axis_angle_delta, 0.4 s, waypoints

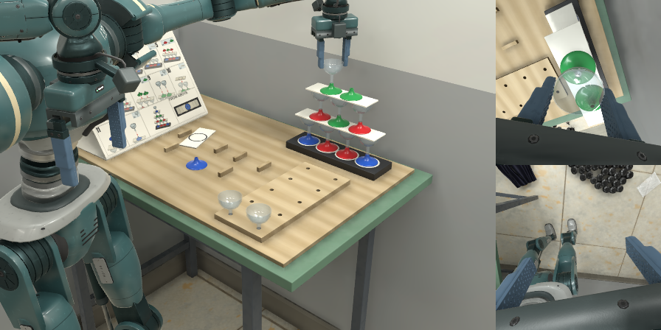R 318 -269 415, 0 0 -100, 0 -100 0, 110. L 437 611 288, 1 0 -100, 83 55 1, 55. Base. Camera 804 -887 807, -33 81 -48, 93 37 -1

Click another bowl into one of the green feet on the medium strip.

right position: 0.1 0.2 0.1; rotation: -0.87 0.49 0.01 0.1
left position: 0.0 0.0 0.5; rotation: -0.05 0.99 0.14 0.4; gripper: 4.4
base: -0.1 0.0 0.0
